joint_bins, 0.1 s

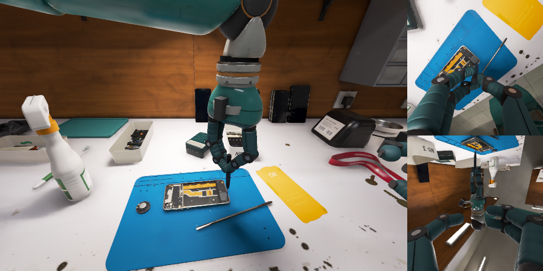R joints -15 49 3 120 -40 44 -5, 338 -223 932, 50 87 0, -87 50 -1, 33, tips 0 -26 130, 12 25 131, -12 24 131. L joints 93 23 -79 87 -97 83 -50, 429 -50 862, 0 1 -100, -68 -73 -1, 0, tips 0 9 145, 12 -7 147, -12 4 143. Torso joints 470. Base. Head -1 29. Camera 199 -1 1047, 88 -1 -48, -1 -100 0

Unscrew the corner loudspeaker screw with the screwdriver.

128 128 128 128 128 128 128 68 128 128 128 128 128 128 128 128 128 127 128 129 128 128 129 152 0 128 128 128 128 128 128 128 128 128 128 128 128 128 128 128
